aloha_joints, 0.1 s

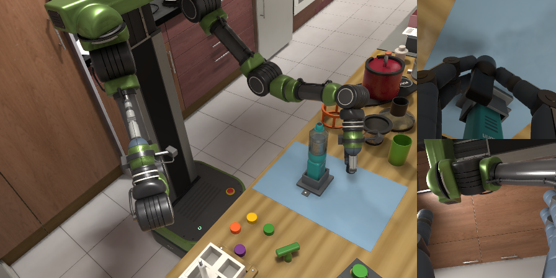R joints 35 32 95 -3 104 2, 337 -390 1186, -81 58 -2, -3 -8 -100, 126, tips 0 -75 146, 12 74 147, -12 74 147. L joints -9 47 60 30 -80 125, 759 61 849, 7 4 -100, 42 -91 0, 19, tips 0 17 143, 12 -19 146, -12 -19 145. Torso joints 497. Base. Camera 976 -772 1745, -53 53 -66, 79 60 -15
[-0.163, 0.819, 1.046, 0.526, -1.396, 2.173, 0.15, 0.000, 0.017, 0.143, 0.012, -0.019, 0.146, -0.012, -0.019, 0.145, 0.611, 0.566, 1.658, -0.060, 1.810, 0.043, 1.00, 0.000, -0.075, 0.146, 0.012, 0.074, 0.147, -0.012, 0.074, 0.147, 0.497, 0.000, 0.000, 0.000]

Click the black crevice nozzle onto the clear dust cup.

[-0.161, 0.877, 1.119, 0.524, -1.525, 2.234, 0.03, 0.000, -0.011, 0.129, 0.012, 0.007, 0.135, -0.012, 0.006, 0.135, 0.611, 0.566, 1.658, -0.060, 1.810, 0.043, 1.00, 0.000, -0.075, 0.146, 0.012, 0.074, 0.147, -0.012, 0.074, 0.147, 0.497, 0.000, 0.000, 0.000]
